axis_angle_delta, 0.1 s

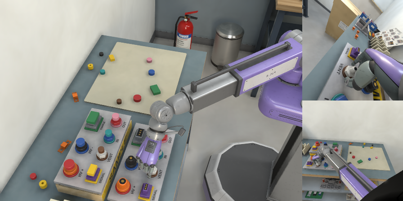R 457 610 51, 1 -1 -100, 1 100 -1, 23, tips 15 19 122, 15 77 123, 6 36 87, -8 31 78, -18 32 70. Base. Camera 230 1204 1086, 25 -64 -72, -93 -38 1

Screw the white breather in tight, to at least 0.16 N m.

position: 0.0 0.1 0.1; rotation: 0.03 0.04 1.00 22.5; gripper: 1.6; thumb: 0.0 0.5 0.0; index: 0.0 -0.6 0.0; middle: 0.0 0.0 0.0; ring: -0.1 0.0 -0.1; little: 0.0 0.1 0.1
base: 0.0 0.0 0.0
